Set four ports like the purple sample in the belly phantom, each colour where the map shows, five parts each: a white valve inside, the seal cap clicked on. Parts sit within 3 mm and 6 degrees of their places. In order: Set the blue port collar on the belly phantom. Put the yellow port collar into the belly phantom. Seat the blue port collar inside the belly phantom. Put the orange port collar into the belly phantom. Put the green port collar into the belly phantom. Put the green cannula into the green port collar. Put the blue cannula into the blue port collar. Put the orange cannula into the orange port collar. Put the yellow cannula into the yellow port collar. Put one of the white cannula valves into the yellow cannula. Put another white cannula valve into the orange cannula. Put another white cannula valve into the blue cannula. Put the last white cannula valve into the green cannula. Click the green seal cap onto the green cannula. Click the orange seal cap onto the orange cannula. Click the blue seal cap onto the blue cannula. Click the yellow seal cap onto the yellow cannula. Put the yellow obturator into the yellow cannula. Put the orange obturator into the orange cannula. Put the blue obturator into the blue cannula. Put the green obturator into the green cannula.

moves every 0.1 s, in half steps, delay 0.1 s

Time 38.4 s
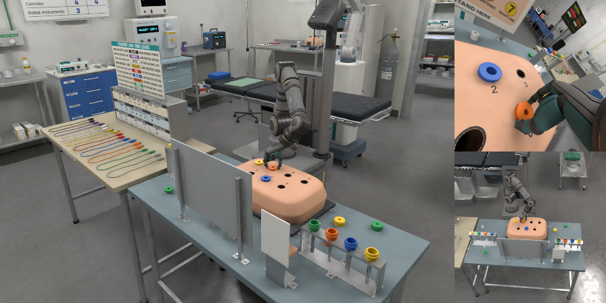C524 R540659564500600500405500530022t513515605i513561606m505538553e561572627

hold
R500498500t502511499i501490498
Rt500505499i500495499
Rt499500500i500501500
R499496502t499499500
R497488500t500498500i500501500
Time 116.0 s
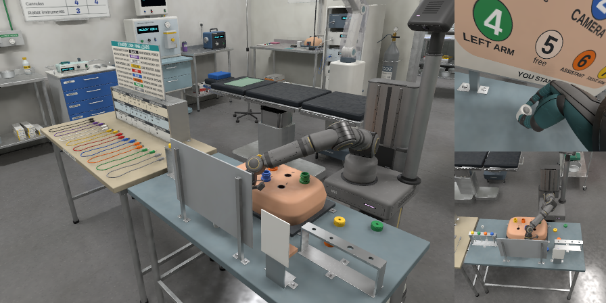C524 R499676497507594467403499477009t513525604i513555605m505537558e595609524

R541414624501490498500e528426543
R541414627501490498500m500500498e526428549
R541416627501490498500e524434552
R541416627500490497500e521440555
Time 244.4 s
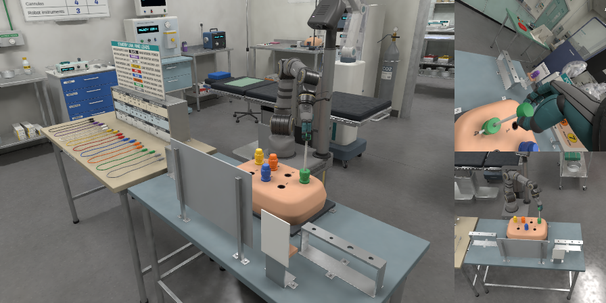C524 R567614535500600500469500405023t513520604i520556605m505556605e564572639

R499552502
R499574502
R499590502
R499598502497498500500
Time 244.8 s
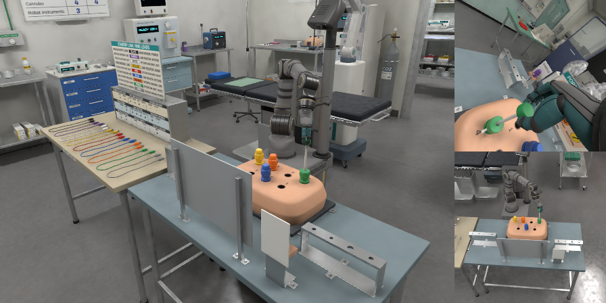C524 R567620535500600500469500405023t513520604i520556605m505556605e565572639

R498600503
R498598503
R498590503498500499500
R499574502
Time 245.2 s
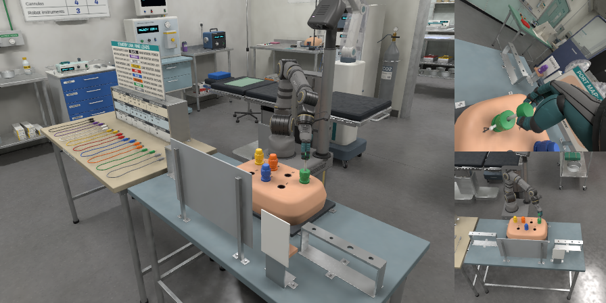C524 R567635535500600499470499405023t513520604i520556605m505556605e564572638

R499556502
R499536502
R497520500
hold
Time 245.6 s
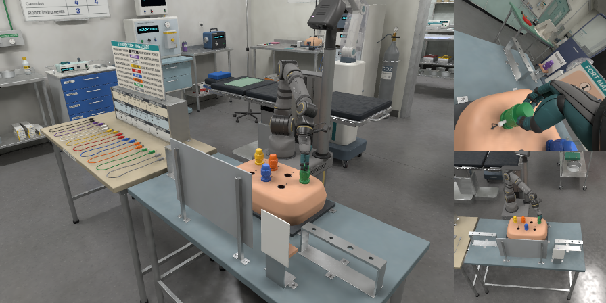C524 R567645535500600499470499405023t513520604i520556605m505556605e564571635

R497504500
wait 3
Rt501508499i499495499m500496499
R497498500t500499500i500499500m500499500
Ri500501500m500501500
Rt500499500i500502500m500502500
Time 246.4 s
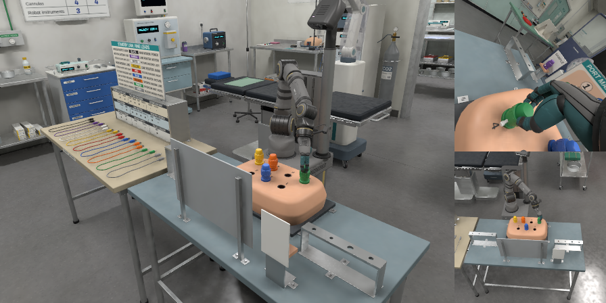C524 R567646535500600498470499405025t513519605i520556606m505556605e564571634

R497490500t500499500i500503500m500503500
R498478499t500498500i500503500m500503500
R498450499t500492500i500509500m500508500
R500426503t500487500i500513500m500513500
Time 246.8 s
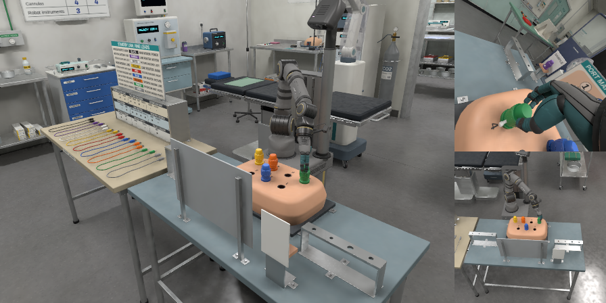C524 R567645535500600499470499405030t513517605i520560606m505560605e564572635

R514404515t500487500i500514500m500515500
R531396532m500510500
R552406551
R563424563
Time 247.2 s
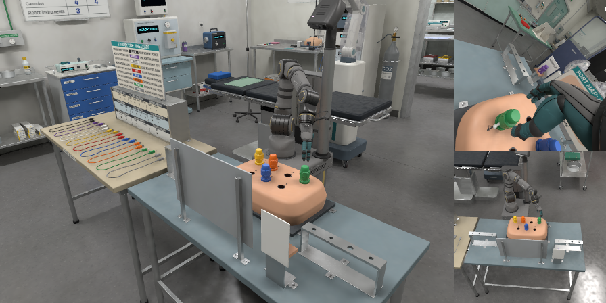C524 R570631537500600498470498405058t513504605i520575606m506575605e565572640

R561448559
R547466547
R528480530
R514490515
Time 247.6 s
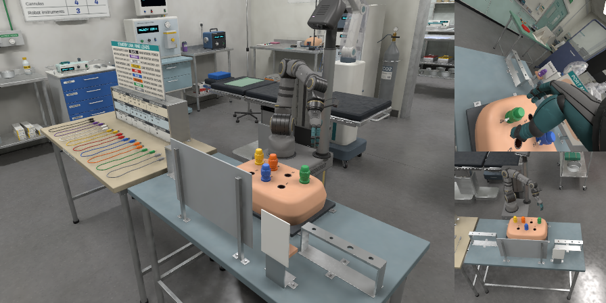C524 R579623546500600498470498405060t513503605i520575606m506575605e568573649

hold
hold
hold
hold
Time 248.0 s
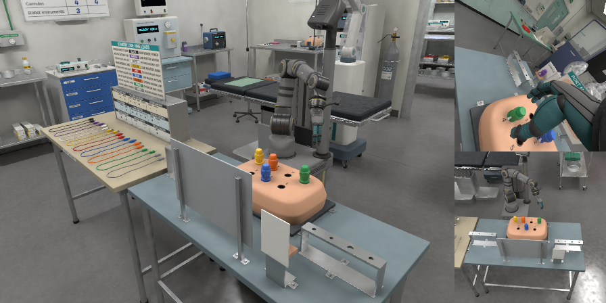C524 R581622547500600498470498405060t513503605i520575606m506575605e569574651

hold
hold
hold
hold
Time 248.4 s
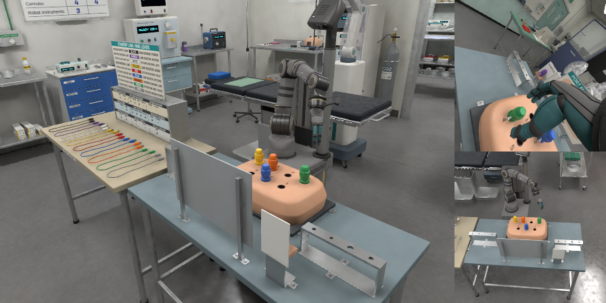C524 R580622547500600498470498405060t513503605i520575606m506575605e569574650

hold
hold
hold
hold
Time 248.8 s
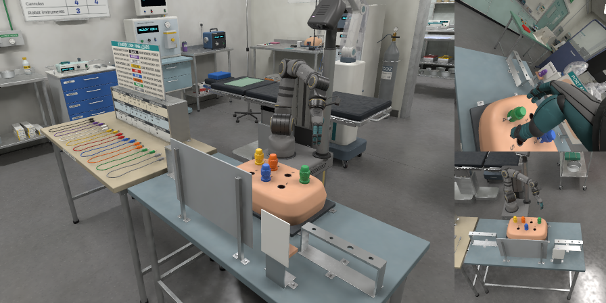C524 R580622547500600498470499405060t513503605i520575606m506575605e569574650

done
